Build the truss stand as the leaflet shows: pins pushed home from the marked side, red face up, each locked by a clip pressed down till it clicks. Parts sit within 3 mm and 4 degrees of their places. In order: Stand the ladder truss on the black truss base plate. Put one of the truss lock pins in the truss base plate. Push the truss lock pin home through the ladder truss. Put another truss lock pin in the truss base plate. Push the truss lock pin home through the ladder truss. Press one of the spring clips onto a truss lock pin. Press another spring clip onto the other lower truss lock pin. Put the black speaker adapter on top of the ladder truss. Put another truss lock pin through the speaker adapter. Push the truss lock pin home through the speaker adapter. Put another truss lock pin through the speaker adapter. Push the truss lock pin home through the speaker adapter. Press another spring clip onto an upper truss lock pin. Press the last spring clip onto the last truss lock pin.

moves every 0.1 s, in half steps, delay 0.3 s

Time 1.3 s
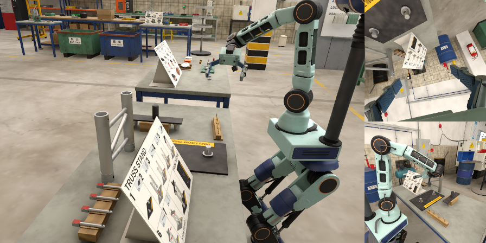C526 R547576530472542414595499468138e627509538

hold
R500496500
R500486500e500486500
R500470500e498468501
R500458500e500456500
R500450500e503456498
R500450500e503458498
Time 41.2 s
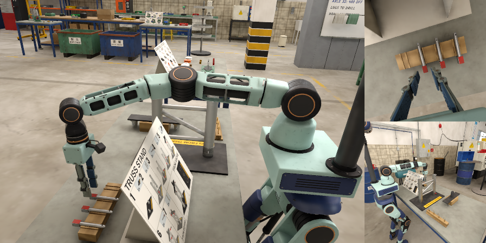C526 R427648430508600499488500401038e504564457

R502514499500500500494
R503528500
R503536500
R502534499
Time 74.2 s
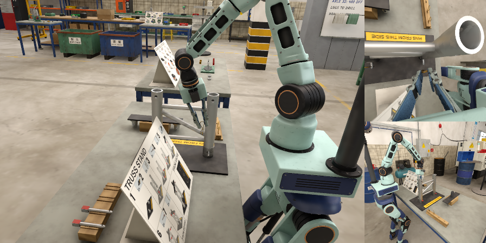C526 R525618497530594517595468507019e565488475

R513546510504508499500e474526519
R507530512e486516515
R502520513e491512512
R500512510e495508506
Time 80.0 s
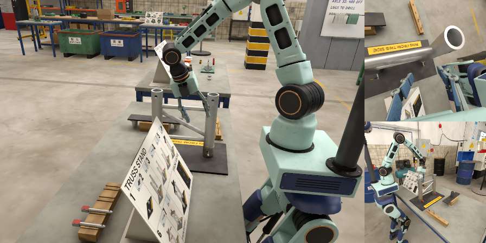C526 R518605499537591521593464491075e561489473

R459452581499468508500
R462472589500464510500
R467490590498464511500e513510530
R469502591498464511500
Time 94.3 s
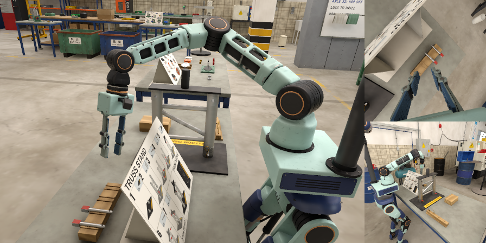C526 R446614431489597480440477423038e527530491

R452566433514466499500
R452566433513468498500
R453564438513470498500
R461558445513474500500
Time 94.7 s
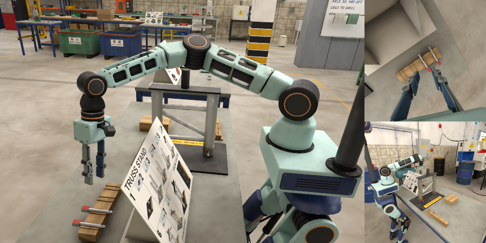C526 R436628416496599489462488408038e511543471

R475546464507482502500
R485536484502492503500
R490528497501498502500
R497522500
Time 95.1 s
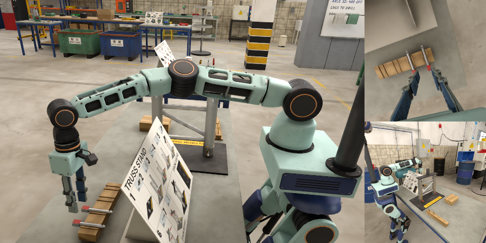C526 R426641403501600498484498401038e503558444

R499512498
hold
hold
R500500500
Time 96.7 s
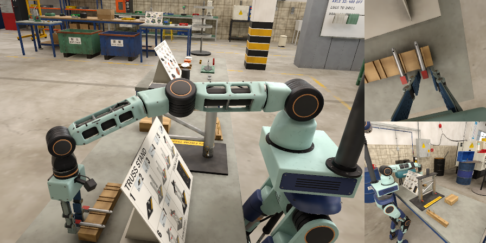C526 R425658400500600499488499401032e502569438

hold
hold
hold
R500496500
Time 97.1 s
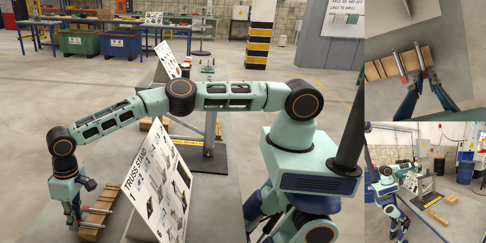C526 R425658400500600499489499401015e502568438

R502476506e499490518
R506454518500502500500
R518446547500504500500
R531448574499506498500
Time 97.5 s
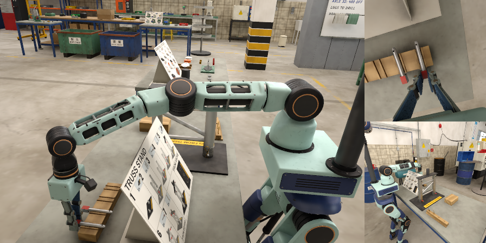C526 R425657400500600499489499401014e502568438

R536450591498510497500
R537452592499510496500
R534456592499512496500e528458584
R532458596500514497500e534462582
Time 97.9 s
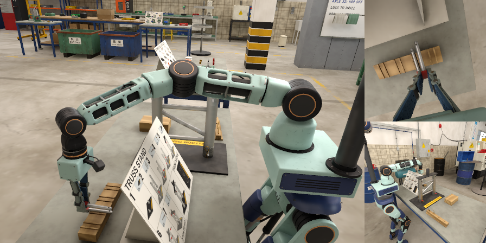C526 R429646412499600500485499401014e503558453

R529460598500516497500e537466575
R528460600500518497500
R525464599500520497500
R523468600500522497500
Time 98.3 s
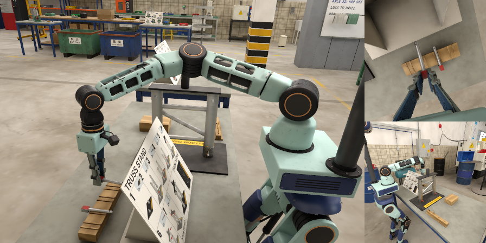C526 R437637432499600499476499403014e510547472

R520470600500524497500
R517470602499528498500e539484548
R514474602500530500500e537490545
R511476604502530499500e535492539
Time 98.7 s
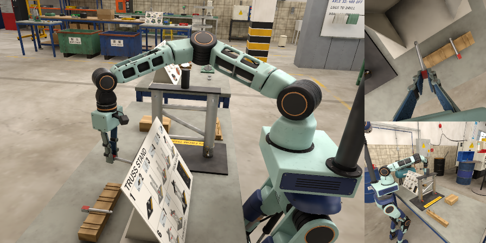C526 R442629454500600499461500408014e520540486

R511478604502532499500
R510480606502534499500
R508480607500534500500
R507480605500534500500
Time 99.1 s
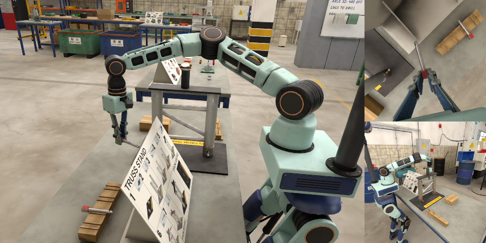C526 R446624476501600499441499419014e528537496

R508480604502534499500
R510480606502534499500e513512518
R508480607500536500500
R510482606500536500500
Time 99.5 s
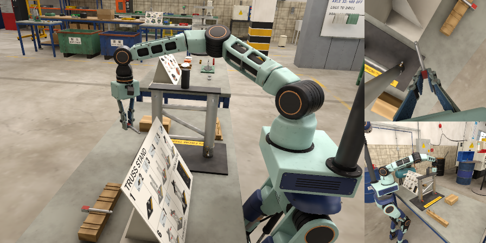C526 R448619499501600498422499437014e534536502

R510480603503534500500
R516476604503534500500
R525472599502534499500
R535466593502534499500
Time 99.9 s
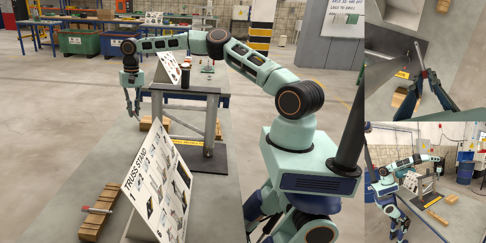C526 R450615522500600498408499460014e536538505

R549460581503532500500
R563454573503532500500
R573448560500530500500e558468531
R577448545500524500500e568462531
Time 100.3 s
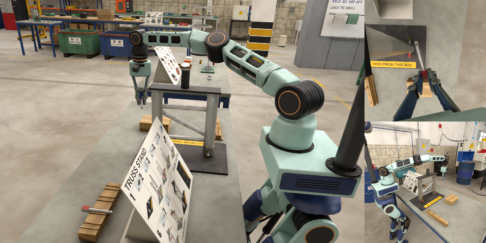C526 R457608543500600498401499484014e535541505

R573452527502520499500
R560460510500514500500
R534476492499508498500
R515490484
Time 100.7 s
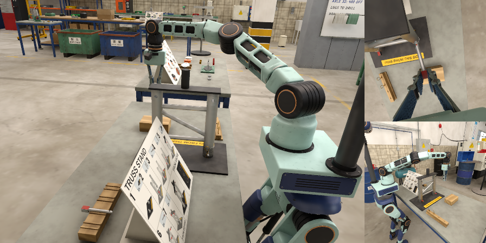C526 R473598555499600500400499505014e548534512

R502498483
R499500488
hold
hold
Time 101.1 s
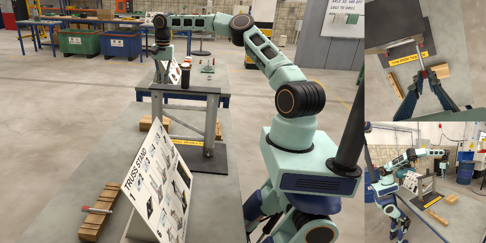C526 R479593553499600500401500510014e557526513

hold
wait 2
R500500490
R500502480
R499502476
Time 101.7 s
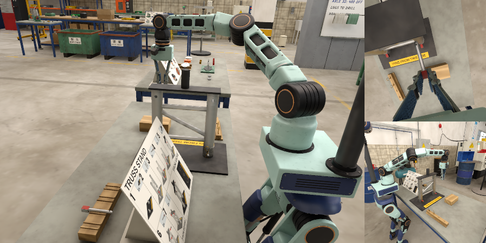C526 R479593552500600500401500510014e558526513

R498500474
R497500470498500501500
R497498462
R497498457
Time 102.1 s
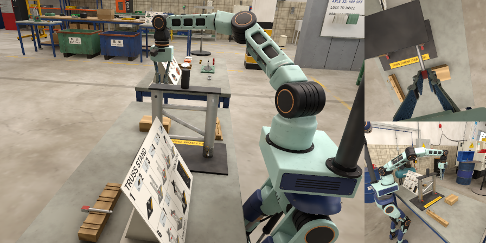C526 R479594548500600500401500510014e559524512

R496498455e508488497
R495500461
R497500470
R500498483
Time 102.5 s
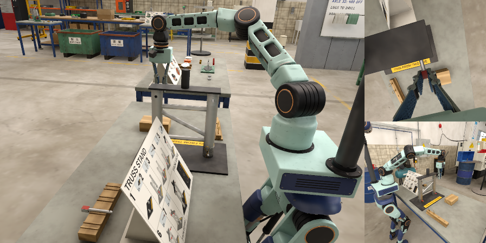C526 R478594540499600500401499510014e561520511

hold
R500500500
hold
R500500500500500500515
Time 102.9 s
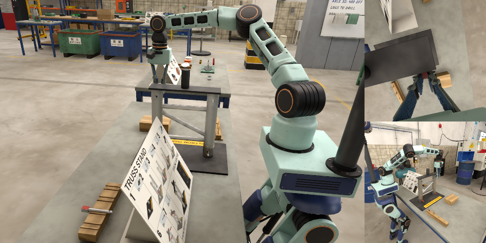C526 R478594534499600500401499510014e562518510

R500500500
hold
hold
R500500503
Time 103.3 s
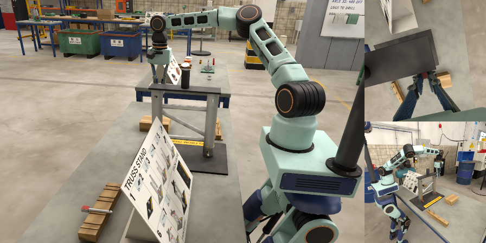C526 R478594534499600499401499510017e562518510

R500500510497500500500
R502500519494498499500
R503502528493500500500
R503500528492500503500
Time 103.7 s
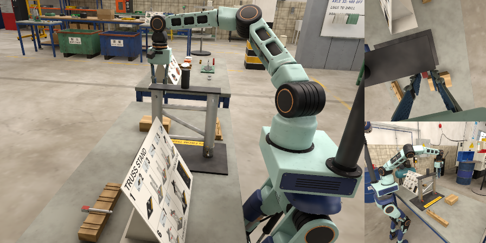C526 R478594535499600499401499510029e562518510

R504500519494500512500
R504498509497500522470
R505494504499500528500
R504494502500500530500
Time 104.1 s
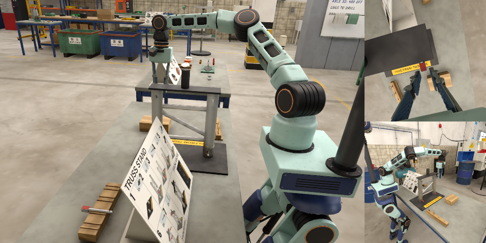C526 R478594540497600494401498510029e561522512

R503496500500500527500
R504496499499500526500
R501496492500500517500e546500508
R499498486
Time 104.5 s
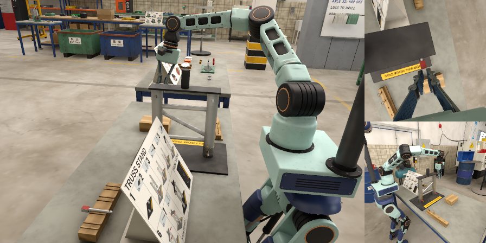C526 R479593541477597494403478510005e575519515

R497500480498500501500
R498498477
R501498482
R499498488
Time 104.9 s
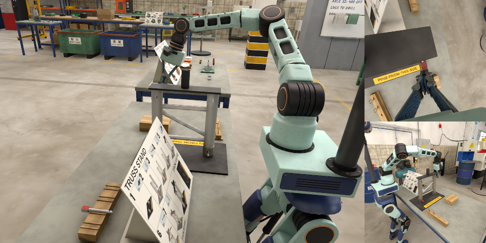C526 R479593539468595494406468510000e585518516

hold
hold
hold
R500476510
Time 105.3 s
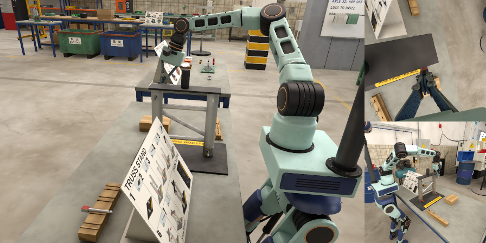C526 R479592536468594494406468510000e585516515

R499450518500498500538
R487424512502490499500
R472412499502482496500
R456412475504474495500
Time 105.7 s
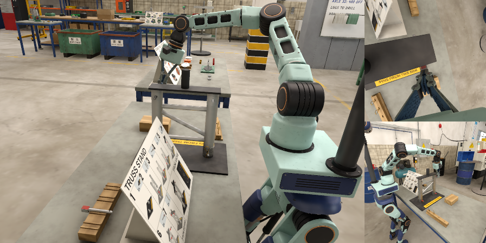C526 R479589537468594494406468510000e585516515

R449426456505470494500
R446454435505466494500
R445484417505464494500e434506479
R451516409506468495500e449508486
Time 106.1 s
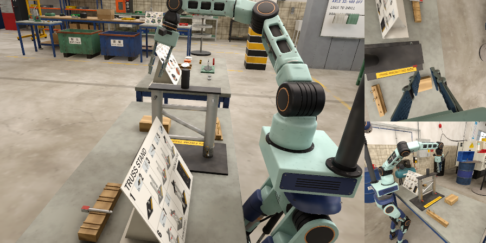C526 R472571535471595491405471495038e576514512

R459536409505472496500
R463548411505474496500
R463552411503476498500
R465552411503476498500
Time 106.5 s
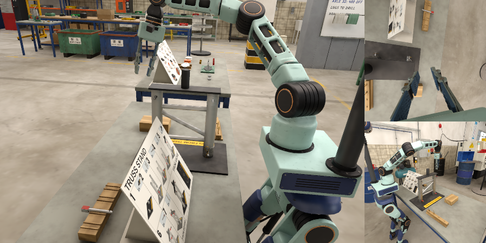C526 R461569517478597488408476470038e562515508

R467552413503476498500
R465552411503476498500e451522485
R465552411505476496500e448526481
R465552411505476496500
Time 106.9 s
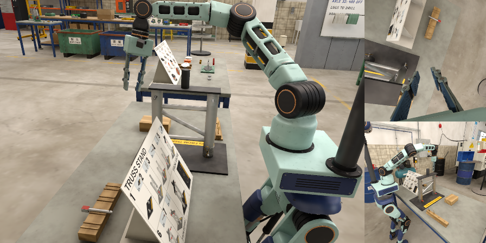C526 R453580498483598488414479453038e553517505

R465554411503476498500
R464552412503476498500
R465552411503476498500
R465552411503476498500
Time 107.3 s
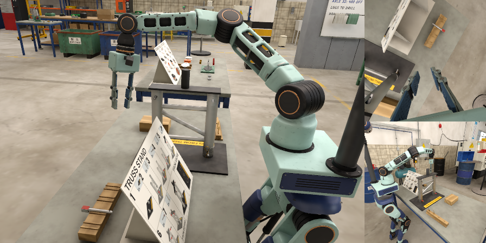C526 R445592479489599488424484438038e542522500

R467552413503476498500e438542451
R464552412503476498500e439544446
R464554412505476496500e445544437
R467552413506478498500e444544429
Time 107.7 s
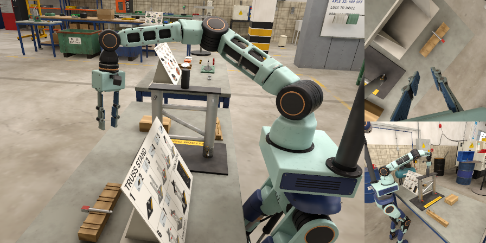C526 R437603459494599489436487424038e528528491

R468554411503476498500
R471560414503474498500
R474568419506472498500
R483574428506470498500
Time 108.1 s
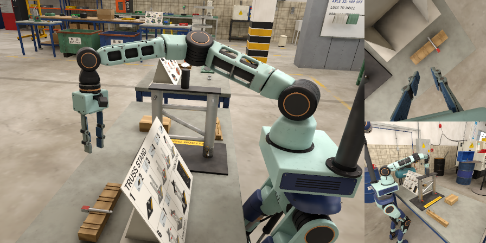C526 R429615440498600492450492414038e515539477

R492580433506466498500
R500580447504468499500
R504576459504472499500
R505560476503482500500
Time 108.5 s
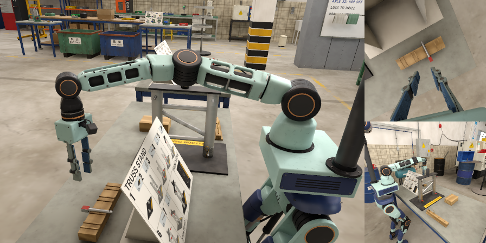C526 R425630423503600495470496405038e505551458

R503544488500492500500
R500528497500498500500
R500520500
R502512499
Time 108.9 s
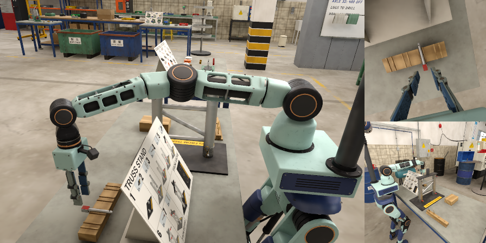C526 R425645416505600499488499401038e503560448

hold
hold
hold
hold
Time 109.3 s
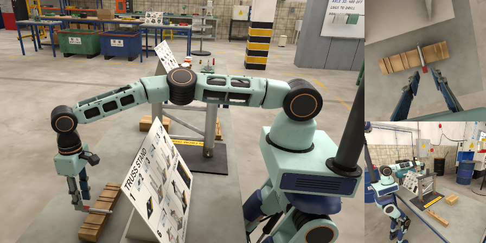C526 R426649415505600499488499401038e502563448

R500522500500500500494
R503542500e500528503
R504546499
R504534499
R502520499
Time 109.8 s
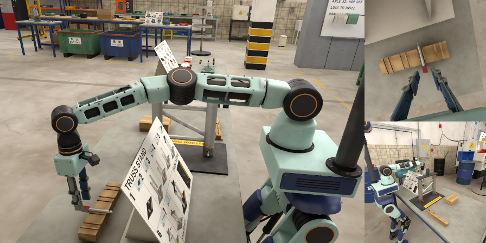C526 R426650415505600499488499401037e502564447

hold
hold
R500498500501500502468
hold
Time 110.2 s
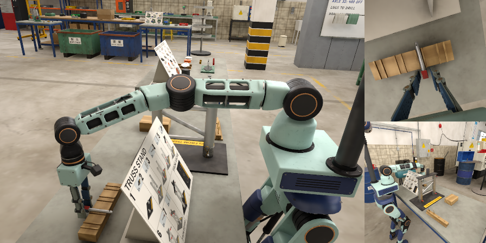C526 R426658415505600499488499401032e502568448

R500500500500500500500
hold
hold
hold
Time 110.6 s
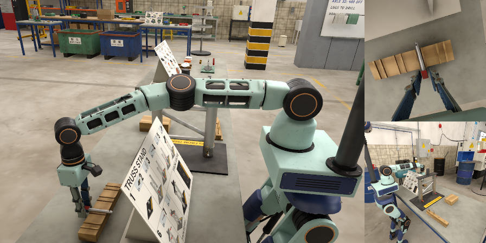C526 R426658415505600499488500401021e502568448

hold
hold
R502476503
R506448511500504500500
